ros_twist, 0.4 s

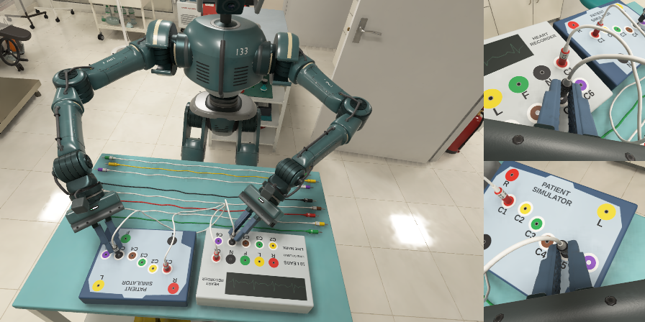R 678 -210 81, 49 42 -76, 64 -77 -1, 10. L 632 83 94, 57 -60 -55, -72 -69 0, 11. Base. Camera 981 55 708, -71 4 -71, -3 100 9

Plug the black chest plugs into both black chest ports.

right_twist: {linear: {x: 0.000, y: 0.000, z: -0.012}, angular: {x: 0.00, y: 0.00, z: 0.00}}
right_gripper: {position: 0.000}
left_twist: {linear: {x: 0.000, y: 0.000, z: -0.014}, angular: {x: 0.00, y: 0.00, z: 0.00}}
left_gripper: {position: 0.000}
cmd_vel: {linear: {x: 0.000, y: 0.000}, angular: {z: 0.000}}
